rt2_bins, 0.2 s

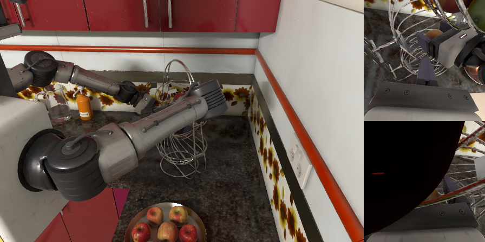R 604 -284 216, 66 -61 -44, -68 -74 0, 78. L 611 -169 242, 8 -82 -57, -100 -10 0, 0. Base. Camera -262 -546 796, 81 26 -53, 29 -96 -1

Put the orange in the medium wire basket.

0 128 128 128 128 128 128 43 128 128 128 128 128 128 252 128 128 128
